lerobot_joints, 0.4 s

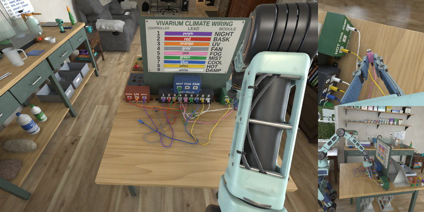R joints 9 36 -11 96 -16 33 55, 582 -243 114, 19 -33 -93, -87 -50 0, 17. Torso joints 379. Base. Camera 2 138 669, 72 3 -70, 4 -100 0
{"j1.pos": 8.8, "j2.pos": 35.6, "j3.pos": -11.0, "j4.pos": 96.2, "j5.pos": -15.9, "j6.pos": 33.2, "j7.pos": 55.5, "grip.pos": 12, "t1.pos": 379.2, "forward.pos": 0.0, "left.pos": 0.0, "turn_left.pos": 0.0}

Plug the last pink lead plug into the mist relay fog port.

{"j1.pos": 9.3, "j2.pos": 23.7, "j3.pos": -0.5, "j4.pos": 109.3, "j5.pos": -17.2, "j6.pos": 27.9, "j7.pos": 36.7, "grip.pos": 0, "t1.pos": 379.2, "forward.pos": 0.0, "left.pos": 0.0, "turn_left.pos": 0.0}
